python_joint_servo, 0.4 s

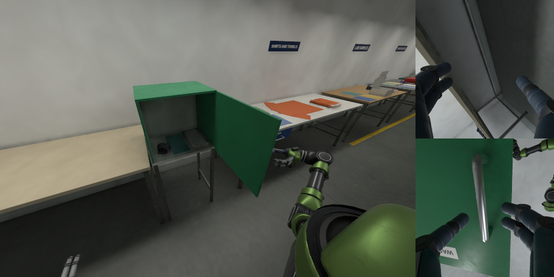R joints 63 44 63 92 -99 -164, 489 -580 1027, 24 97 -3, -97 24 0, 45, tips 0 -31 146, 12 31 147, -12 31 147. L joints 22 -8 109 -15 -75 -25, 534 416 697, 84 22 -49, -54 35 -77, 91, tips 0 54 146, 12 -54 147, -12 -53 147. Torso joints 472. Base. Head -24 32. Camera 115 -39 1500, 77 -35 -53, -41 -91 0
right.servo_j([1.099, 0.766, 1.103, 1.597, -1.724, -2.864])
right.gripper.move(0.045)
right.move_thumb(0.000, -0.031, 0.146)
right.move_index(0.012, 0.031, 0.147)
right.move_middle(-0.012, 0.031, 0.147)
left.servo_j([0.384, -0.145, 1.896, -0.263, -1.309, -0.439])
left.gripper.move(0.091)
left.move_thumb(0.000, 0.054, 0.146)
left.move_index(0.012, -0.054, 0.147)
left.move_middle(-0.012, -0.053, 0.147)
torso.move(0.472)
base.move(0.000, 0.000, 0.000)
head.move(-0.420, 0.558)

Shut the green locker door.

right.servo_j([1.045, 0.719, 1.189, 1.616, -1.730, -2.815])
right.gripper.move(0.034)
right.move_thumb(0.000, -0.024, 0.144)
right.move_index(0.012, 0.025, 0.145)
right.move_middle(-0.012, 0.025, 0.145)
left.move_thumb(0.000, 0.055, 0.146)
left.move_index(0.012, -0.053, 0.147)
